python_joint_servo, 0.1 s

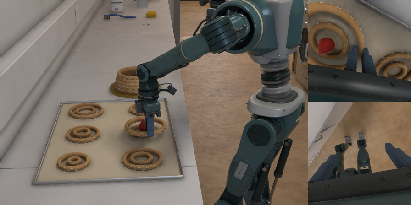R joints 98 50 -82 133 -77 97 -96, 314 -160 221, 0 0 -100, 0 -100 0, 110. L joints 62 113 -94 122 -97 60 -120, 214 496 40, 0 0 -100, -76 66 1, 11. Torso joints 482. Base. Camera -583 1612 689, 53 -76 -37, -82 -57 -1
right.servo_j([1.709, 0.875, -1.434, 2.315, -1.338, 1.688, -1.681])
right.gripper.move(0.110)
left.servo_j([1.089, 1.968, -1.643, 2.127, -1.697, 1.039, -2.098])
left.gripper.move(0.011)
torso.move(0.482)
base.move(0.000, 0.000, 0.000)

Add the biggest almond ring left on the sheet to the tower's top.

right.servo_j([1.709, 0.874, -1.434, 2.314, -1.339, 1.688, -1.682])
left.servo_j([1.106, 2.018, -1.530, 2.174, -1.626, 1.151, -2.113])
left.gripper.move(0.009)
